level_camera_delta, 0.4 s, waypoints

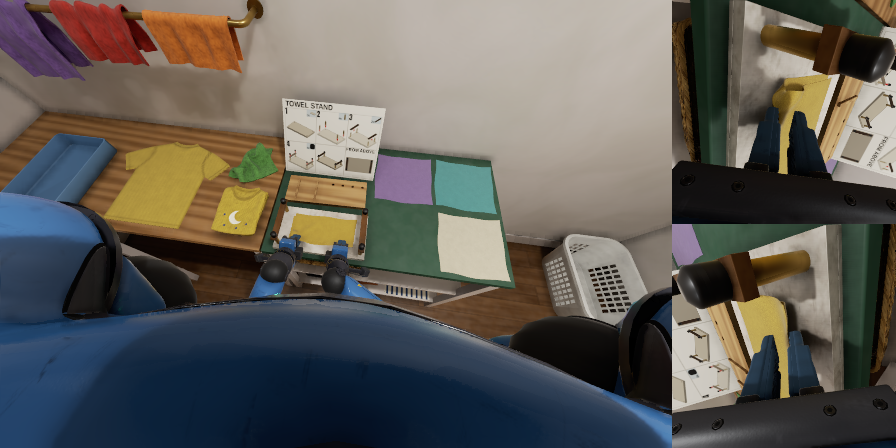R 21 776 288, 11 68 72, -10 73 -68, 14. L -148 777 311, 10 69 72, 10 -73 68, 14. Base. Head 8 64. Camera 824, 0 90 44, 100 0 0

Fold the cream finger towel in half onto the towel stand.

R498474483480500502509 L497474483481500503507 B500500500
